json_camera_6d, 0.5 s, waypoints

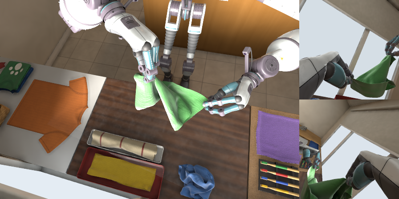R 0 -70 528, 20 80 57, 57 37 -73, 0, tips 18 48 153, 26 62 154, 6 62 153. L 210 17 671, -89 34 31, 3 -63 77, 0, tips 20 -51 153, 31 -62 155, 6 -58 153. Base. Camera 1812, -7 -45 -89
{"right": {"position": [0.000, -0.070, 0.528], "rotation": [0.795, -0.471, 0.383, 0.573, 0.372, -0.730], "gripper": 0.000, "thumb": [0.018, 0.048, 0.153], "index": [0.026, 0.062, 0.154], "middle": [0.006, 0.062, 0.153]}, "left": {"position": [0.210, 0.017, 0.671], "rotation": [-0.463, -0.693, -0.553, 0.027, -0.635, 0.772], "gripper": 0.000, "thumb": [0.020, -0.051, 0.153], "index": [0.031, -0.062, 0.155], "middle": [0.006, -0.058, 0.153]}, "base": [0.000, 0.000, 0.000]}

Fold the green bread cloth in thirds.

{"right": {"position": [-0.006, -0.069, 0.553], "rotation": [0.895, -0.256, 0.365, 0.445, 0.452, -0.773], "gripper": 0.000, "thumb": [0.024, 0.077, 0.141], "index": [0.029, 0.044, 0.146], "middle": [0.006, 0.055, 0.150]}, "left": {"position": [0.237, 0.004, 0.618], "rotation": [-0.630, -0.689, -0.359, 0.110, -0.537, 0.837], "gripper": 0.000, "thumb": [0.025, -0.081, 0.140], "index": [0.028, -0.041, 0.145], "middle": [0.007, -0.051, 0.149]}, "base": [0.000, 0.000, 0.000]}
